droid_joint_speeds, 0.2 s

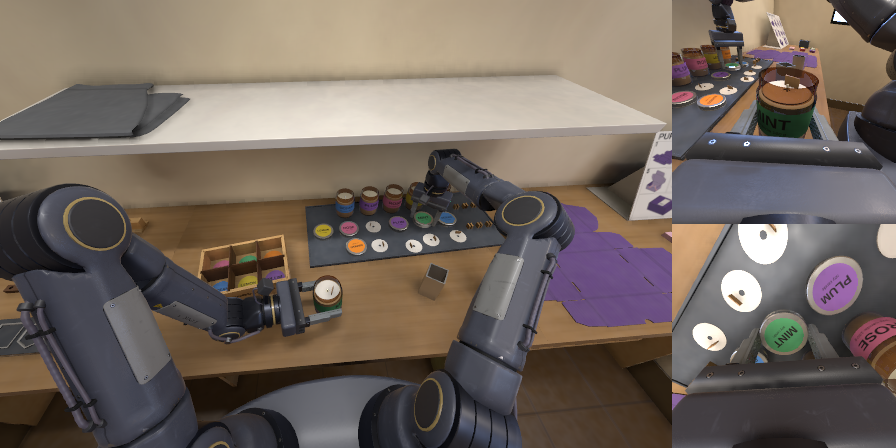R joints 28 52 29 54 -43 78 -140, 602 -391 36, 0 0 -100, 64 77 0, 66. L joints -10 37 -9 140 100 67 2, 318 -37 103, 15 -98 -14, -99 -15 1, 66. Torso joints 421. Base. Head -8 46. Camera 53 -12 635, 68 -9 -73, -13 -99 0

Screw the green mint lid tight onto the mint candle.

[-0.01, -0.49, 0.09, 0.66, 0.10, -0.03, 0.17, 0.48, 0.00, 0.00, 0.00, 0.00, 0.00, 0.00, 0.00, 0.49, 0.000, 0.000, 0.000, 0.00, 0.00, 0.00]
